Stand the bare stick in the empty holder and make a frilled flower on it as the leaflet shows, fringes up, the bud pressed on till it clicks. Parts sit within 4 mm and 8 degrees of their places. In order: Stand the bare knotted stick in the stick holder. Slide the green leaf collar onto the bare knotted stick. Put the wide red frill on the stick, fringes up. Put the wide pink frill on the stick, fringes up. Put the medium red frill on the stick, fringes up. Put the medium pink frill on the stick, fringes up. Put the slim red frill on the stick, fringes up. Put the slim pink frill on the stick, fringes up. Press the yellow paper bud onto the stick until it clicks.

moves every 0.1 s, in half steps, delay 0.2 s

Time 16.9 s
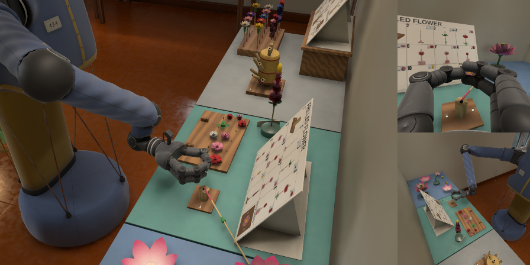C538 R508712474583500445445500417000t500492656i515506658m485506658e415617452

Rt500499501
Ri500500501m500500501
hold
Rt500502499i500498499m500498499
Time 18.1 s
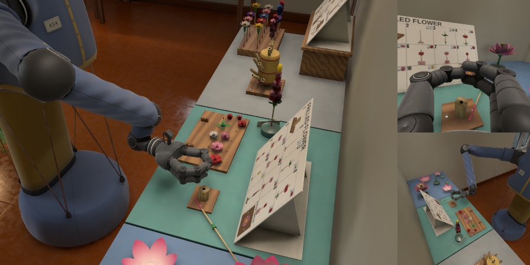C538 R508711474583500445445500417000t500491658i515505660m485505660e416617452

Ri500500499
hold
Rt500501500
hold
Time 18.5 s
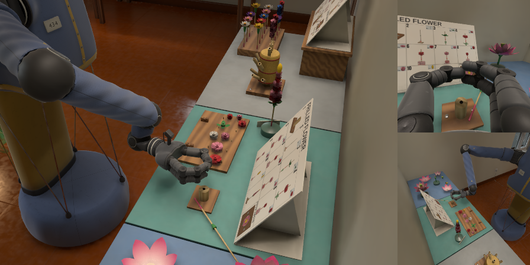C538 R508711474583500445445500417000t500492658i515506660m485506660e416617452

Rm500500499
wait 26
R499506494
R501516484504502503500t500498500i500502500m500502500
R505516483514508514500t500493501i500507501m500507501
R506510487524514524500t500489501i500511500m500511500
R504504490530518529500i500510500m500510500e520398540
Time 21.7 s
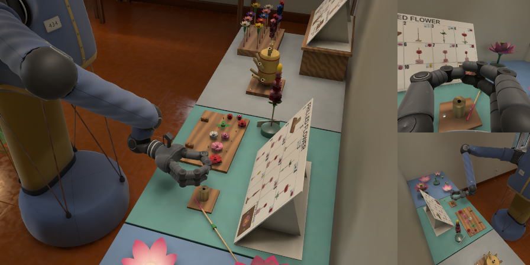C538 R508714471583501444444500417000t500492658i515506660m485506660e417616454

R502504490531520532500e501392531
R499506492535518532500e469418501
R503508494539516535500e435462463
R504508490542516537500e411508435
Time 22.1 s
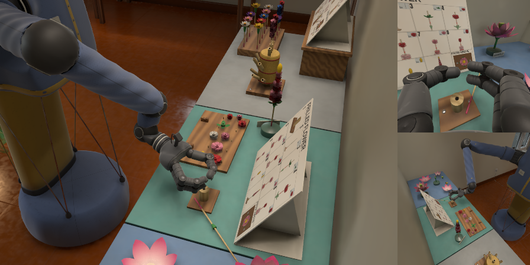C538 R509717467573528438434505425013t500481659i515517660m485517660e419600458

R503510484544514538500e412538431
R503514482543512535500e427550441
R503514480543510535500e446538459
R502516476545510536500
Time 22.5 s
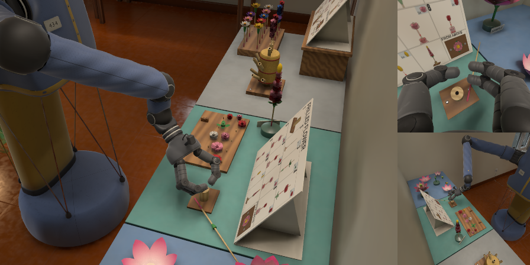C538 R509721465554562443424507435015t500481659i515518660m485518660e405599449

R502516476543510535500
R502518474543510535500
R502518474543510535500
R502520474541510533500
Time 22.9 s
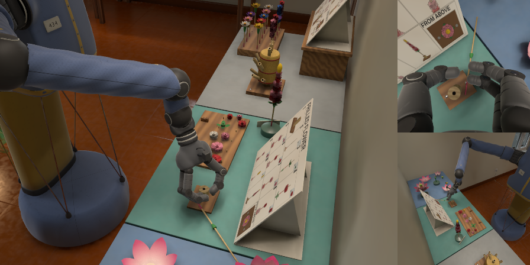C538 R509726460531588464417506444015t500481659i515518660m485518660e398604444

R502520474538510529500
R503518480529508521500
R502518488516504513500
R499512492507502507500
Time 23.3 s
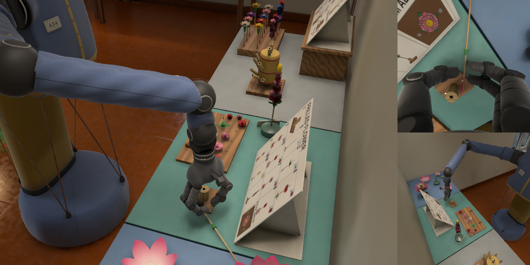C538 R510731455506599492412502452015t500481659i515518660m485518660e403609446

hold
hold
hold
hold
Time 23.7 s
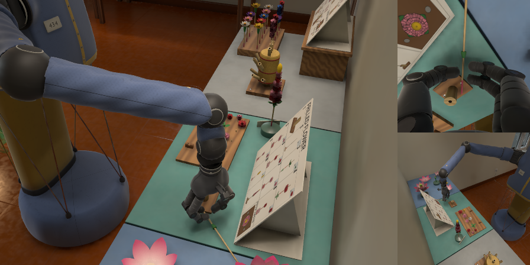C538 R510734453500600500411500454015t500481659i515518660m485518660e407612447

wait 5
R499498504
R497502504
R497506504
R497506506
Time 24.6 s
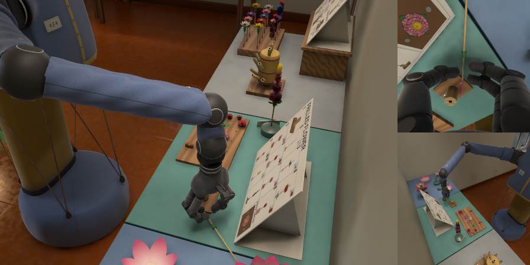C538 R510734453500600500411500454015t500481659i515518660m485518660e407612447

R497506506
R495506505500498500500
R495508505e506504503
R497508506
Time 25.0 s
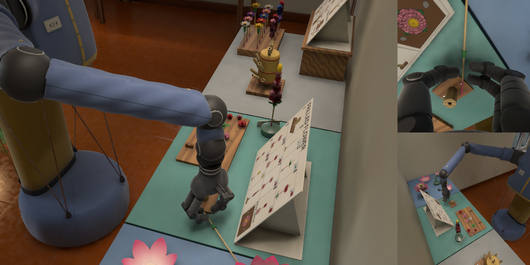C538 R509736454500600500411500454015t500481659i515518660m485518660e407613447

R497506506
R497508506
R497508504
R497508504
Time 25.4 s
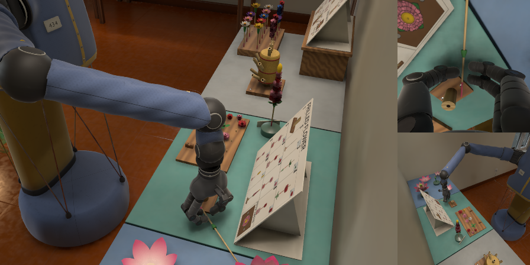C538 R509739454500600500412500453015t500481659i515518660m485518660e407613447

R497508504
R499508504
R500506502
R498504502
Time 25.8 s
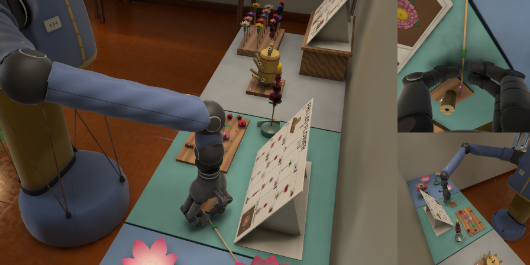C538 R509741455500600500412500453015t500481659i515518660m485518660e408615447

R498504502
R500502502
R500502502
R500502502
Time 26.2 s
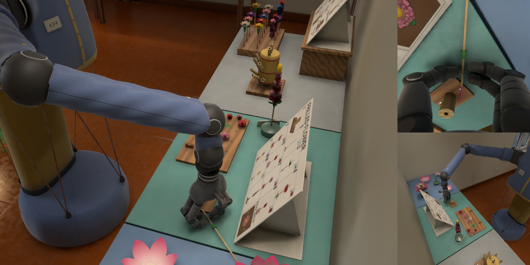C538 R509743455500600500412500453015t500481659i515518660m485518660e408616447

R498502502
R498502502
R498496502
hold
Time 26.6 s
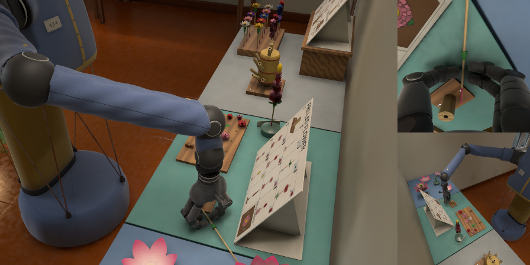C538 R509744455500600500412500453015t500481659i515518660m485518660e408616447

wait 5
Rt500505500i500496500m500496500
Rt500506500
Ri500495500m500495500
Rt500504500i500495500m500495500
